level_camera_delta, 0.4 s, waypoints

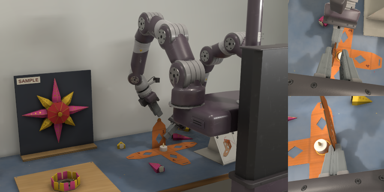R 105 601 1691, -67 64 -37, -49 -1 87, 1. L 64 477 1668, 46 85 26, 50 0 -87, 20. Base. Camera 655, 0 23 97, 100 0 0

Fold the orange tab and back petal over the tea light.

R500502499500500500503 L502505502500500500495 B500500500
